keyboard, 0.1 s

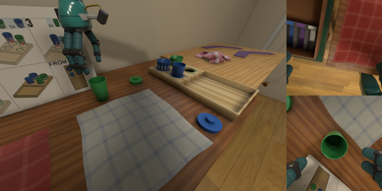R -169 113 316, 0 100 -1, -9 -1 -100, 85, tips 0 -52 145, 12 50 146, -12 51 146. L -418 44 -178, 0 100 0, 71 0 71, 126, tips 0 75 145, 12 -74 147, -12 -74 147. Base. Head -45 38. Camera 261, 0 62 79, 100 0 0

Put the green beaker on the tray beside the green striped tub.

R> a1 w1
